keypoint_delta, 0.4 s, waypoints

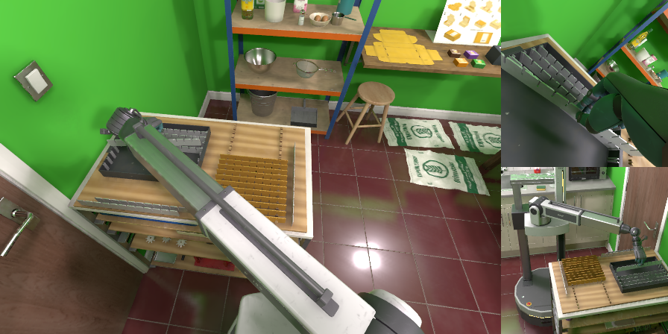R -369 676 629, 2 100 3, 2 -3 100, 0, tips 15 41 122, 24 54 121, 7 54 122, -8 29 64, -17 31 57. Base. Head 10 53. Camera 1669, 0 80 60, 100 0 0

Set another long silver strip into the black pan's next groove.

R498506502500500496500500504t502514494i499494498m499494497r500500499l501500501 B500499500
